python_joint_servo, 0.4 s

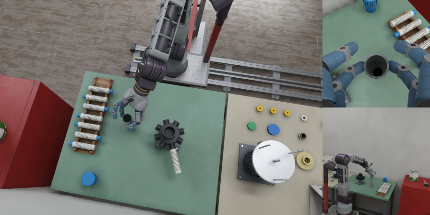R joints 8 -13 123 -31 32 133, 766 -136 934, 60 -36 -71, -51 -86 1, 54, tips 18 -35 146, 18 35 147, -18 25 146, -18 -25 146. Torso joints 99. Base. Camera 963 46 1804, -30 -5 -95, -17 99 0
arm.servo_j([0.144, -0.226, 2.138, -0.541, 0.555, 2.319])
arm.gripper.move(0.054)
arm.move_thumb(0.018, -0.035, 0.146)
arm.move_index(0.018, 0.035, 0.147)
arm.move_middle(-0.018, 0.025, 0.146)
arm.move_ring(-0.018, -0.025, 0.146)
torso.move(0.099)
base.move(0.000, 0.000, 0.000)

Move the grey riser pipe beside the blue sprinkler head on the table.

arm.servo_j([0.142, -0.225, 2.052, -0.482, 0.630, 2.248])
arm.gripper.move(0.053)
arm.move_index(0.018, 0.034, 0.147)
arm.move_middle(-0.018, 0.004, 0.140)
arm.move_ring(-0.018, -0.005, 0.139)
